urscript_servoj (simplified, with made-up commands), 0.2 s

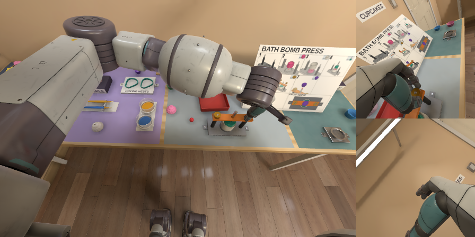R joints 40 51 45 133 73 -62 91, 528 -436 654, 63 78 5, 76 -62 20, 119, tips 21 -14 152, 30 130 154, 6 130 155. L joints 107 10 -97 115 45 -70 69, 514 -271 123, 0 0 -100, -71 70 0, 19, tips 22 -40 152, 34 -79 155, 9 -79 153. Torso joints 466. Base. Head 4 59. Camera 192 5 590, 52 4 -85, 8 -100 0
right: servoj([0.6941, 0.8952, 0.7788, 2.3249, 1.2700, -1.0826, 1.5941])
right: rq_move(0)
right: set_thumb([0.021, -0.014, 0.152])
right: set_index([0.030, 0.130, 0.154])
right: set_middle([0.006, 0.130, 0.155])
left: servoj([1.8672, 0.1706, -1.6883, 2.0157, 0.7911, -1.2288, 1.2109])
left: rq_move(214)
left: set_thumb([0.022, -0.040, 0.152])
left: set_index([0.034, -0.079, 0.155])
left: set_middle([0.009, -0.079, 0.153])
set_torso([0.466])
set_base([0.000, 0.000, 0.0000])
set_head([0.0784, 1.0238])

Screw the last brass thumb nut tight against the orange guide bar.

right: servoj([0.6915, 0.8921, 0.7815, 2.3241, 1.2718, -1.0832, 1.5902])
left: servoj([1.9076, 0.2111, -1.7147, 1.9749, 0.9575, -0.9775, 0.8348])
left: rq_move(251)
left: set_thumb([0.025, -0.068, 0.142])
left: set_index([0.032, -0.063, 0.149])
left: set_middle([0.008, -0.067, 0.148])
set_base([0.000, 0.000, -0.0001])
